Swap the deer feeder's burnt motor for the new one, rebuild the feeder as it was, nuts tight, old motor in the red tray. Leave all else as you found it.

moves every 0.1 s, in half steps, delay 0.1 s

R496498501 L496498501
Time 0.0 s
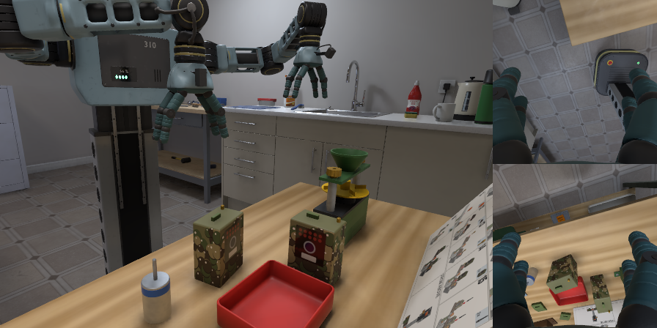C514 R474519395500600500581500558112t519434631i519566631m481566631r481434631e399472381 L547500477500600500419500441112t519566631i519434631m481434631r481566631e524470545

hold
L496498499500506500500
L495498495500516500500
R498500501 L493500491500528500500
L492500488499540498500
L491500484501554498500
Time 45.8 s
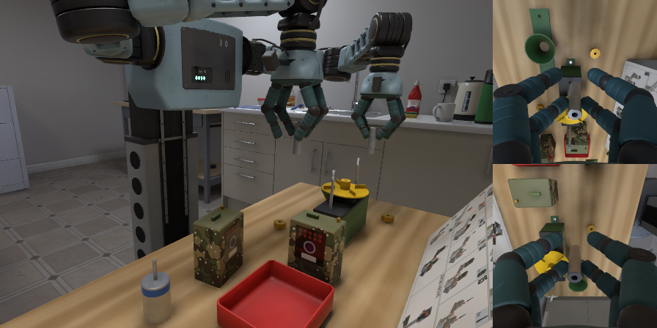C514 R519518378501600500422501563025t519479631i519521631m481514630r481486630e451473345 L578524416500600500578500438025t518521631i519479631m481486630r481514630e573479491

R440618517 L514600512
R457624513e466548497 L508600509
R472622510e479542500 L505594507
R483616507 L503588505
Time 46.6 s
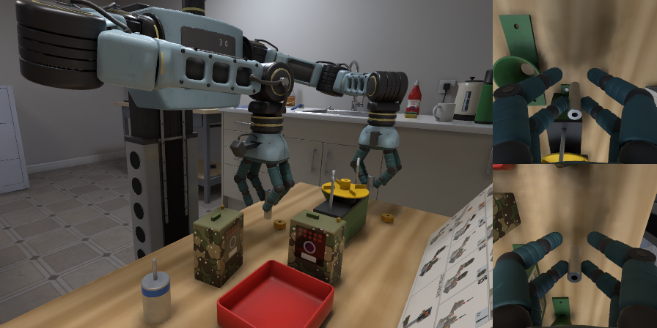C514 R511553381499600500422499563025t519479631i519521631m481514630r481486630e444487345 L580553417500600500578501438025t518521631i519479631m481486630r481514630e571490493

R497558500 L497558503
hold
hold
hold
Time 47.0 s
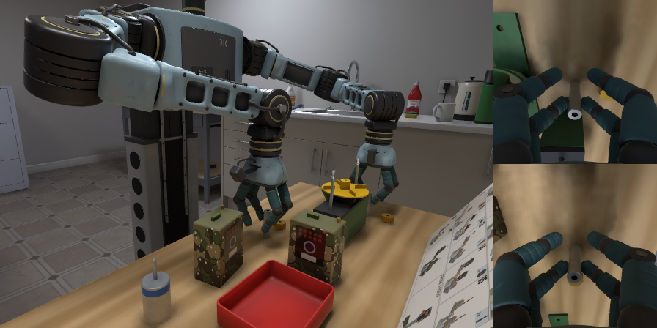C514 R511560381500600500422500562025t519479631i519521631m481514629r481486630e444490346 L580560417500600500578500438025t518521631i519479631m481486630r481514630e570493493

hold
Rm500495498r500505498 Lm500506498r500495498
R499498502m500498499r500502499 L500498500m500502499r500498499
R499496502t500499500i500501500m500501500r500499500 L500496500t500501500i500499500m500499500r500501500
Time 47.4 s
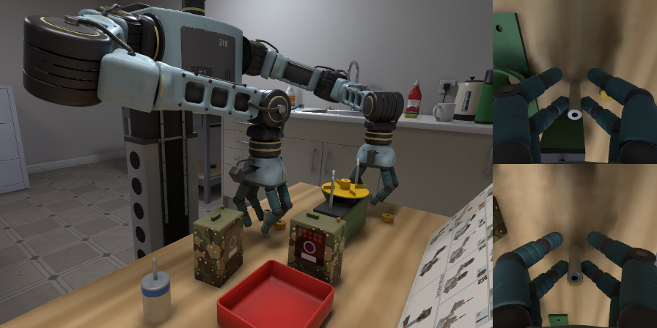C514 R511560381500600500422500562025t519479631i519521631m481514630r481486630e444490346 L580560417500600500578500438025t518521631i519479631m481486630r481515630e570493493

R499492502t500497500i500503500m500503500r500497500 L499488502t500503500i500497500m500497500r500503500
R499472502t500498500i500502500 L499458502t500502500i500498500
R499448502 L499426502
R499424502m500504500r500496500 L499410502m500495501r500504501
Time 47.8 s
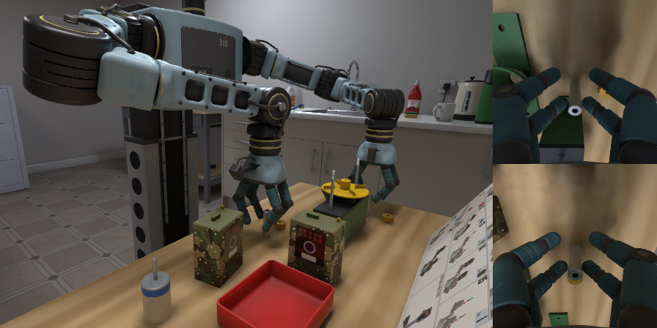C514 R511557381500600500422500562029t519477631i519523631m481517630r481483630e444489345 L580556417500600500578500438030t518523631i519477631m481483630r481517630e571492493

R499410502m500505501r500495501 L499412502m500495501r500505501e510462501
R499402502m500505501 L499428502m500495501
R502398501r500497501 L499446502r500503501
R510388504 L499466502
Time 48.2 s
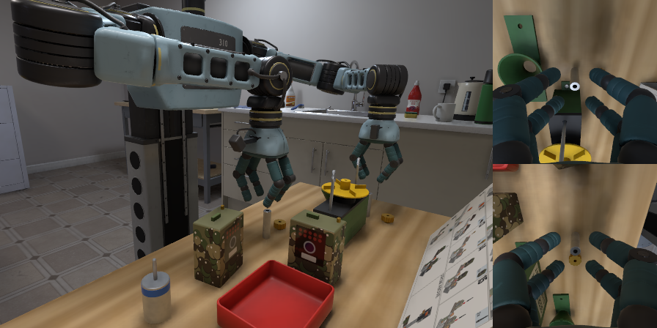C514 R511543381500600500422500563030t519477631i519523631m481521630r481479631e443483344 L580544417500600500578500438030t518523631i519477631m481479631r481521631e572487494

R526382504e530450499 Lm500498500r500502500
R555388510m500501501r500499500 Lr500501500
R585404515
R612430521
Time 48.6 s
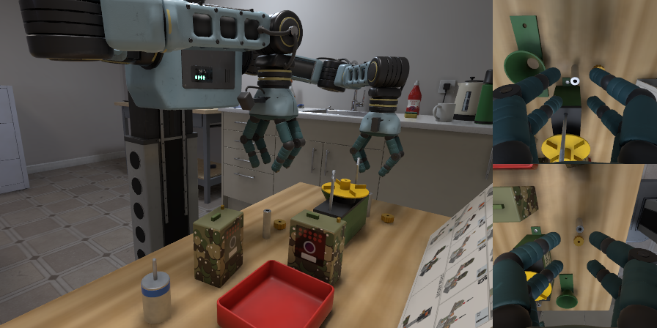C514 R517526382500600500422500563030t519477631i519523631m481523631r481478631e451476345 L580541417500600500578500438030t518523631i519477631m481477631r481523631e572486494

R629454522
R638476525
R638494525
R622520521
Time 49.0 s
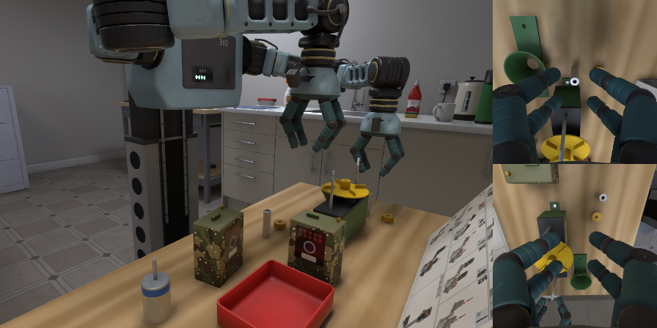C514 R538520385499600501422498562030t519477631i519523631m481523631r481477631e469474353 L580542417500600500578500438030t518523631i519477631m481477631r481523631e572486494

R599546517
R562564511
R532574506
R510576501e506528508
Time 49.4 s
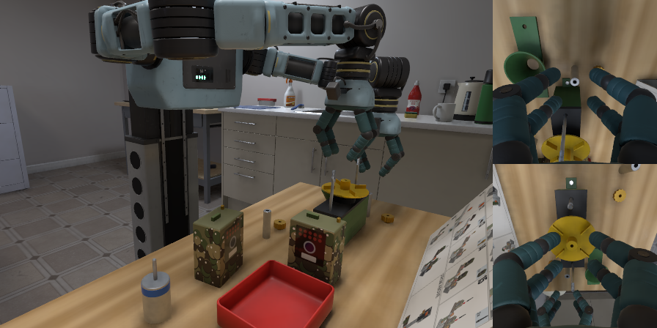C514 R550528387499600501422498562030t519477631i519523631m481523631r481477631e479477361 L580542418500600500578500438030t518523631i519477631m481477631r481523631e572486494

R501574498
R497570500
R497560500
R497542500
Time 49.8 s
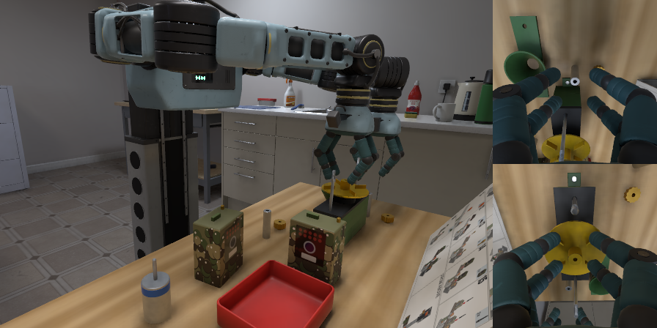C514 R551539387500600500422499563030t519477631i519523631m481523631r481477631e479481361 L580542417500600500578500438030t518523631i519477631m481477631r481523631e572486494

R497524500
hold
hold
hold
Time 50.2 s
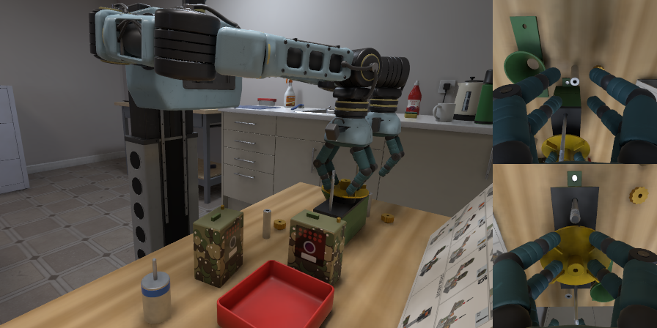C514 R551542387500600500422500563030t519477631i519523631m481523631r481477631e479482361 L580542418500600500578500438030t518523631i519477631m481477631r481523631e572486494

hold
Rm500496501r500503501
Rm500492498r500507498
Rm500492498r500508498
Rm500492498r500508498
Rm500492497r500506499
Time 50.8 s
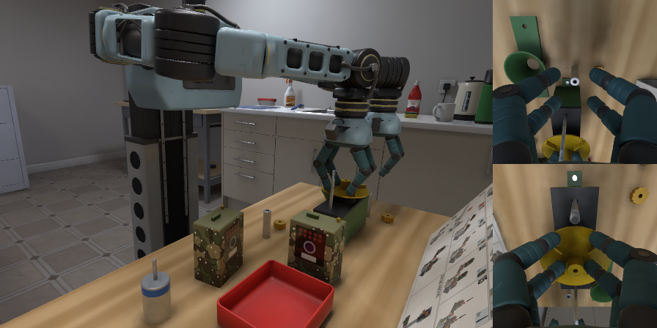C514 R551542387500600500422500563030t519477631i519523631m481517630r481483630e479482361 L580542417500600500578500438030t518523631i519477631m481477631r481523631e572486494

Rm500492497r500507498
hold
hold
Rm500493498
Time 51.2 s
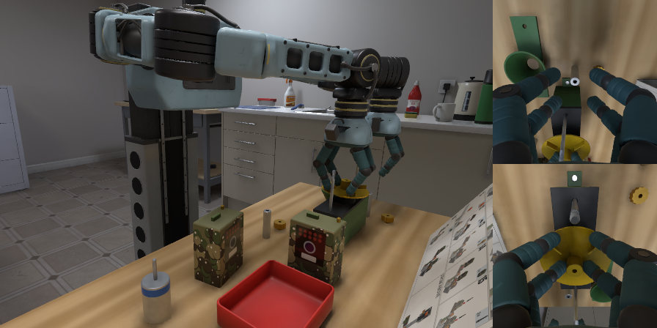C514 R551542387500600500422500562030t519477631i519523631m481516630r481484630e479482361 L580542417500600500578500438030t518523631i519477631m481477631r481523631e572486494

hold
hold
R497494500
R497488500
R499484502
